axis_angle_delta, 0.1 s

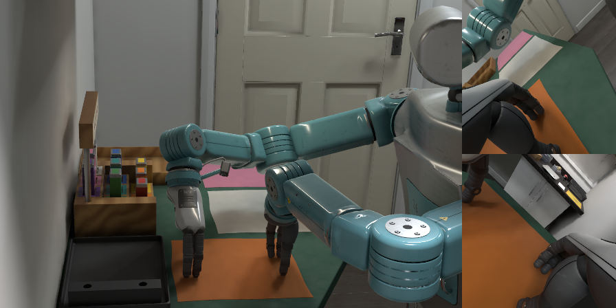R 629 -19 815, 1 0 -100, 7 100 0, 52, tips 15 13 125, 21 80 125, 4 80 125. L 462 -8 815, 1 0 -100, 8 100 0, 51, tips 15 -13 124, 21 -79 125, 4 -80 125. Base. Camera 797 1111 1416, -19 -93 -32, -98 19 4

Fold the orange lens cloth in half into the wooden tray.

right position: 0.0 -0.1 -0.4; rotation: -0.55 0.83 0.01 0.3; gripper: 5.2; thumb: -0.1 0.0 -0.1; index: 0.0 0.1 0.0; middle: 0.0 0.1 0.0
left position: 0.0 0.1 -0.4; rotation: 0.96 0.28 -0.09 0.4; gripper: 5.3; thumb: 0.0 0.0 0.0; index: 0.0 -0.2 0.0; middle: 0.0 -0.1 0.0
base: 0.0 0.0 0.0
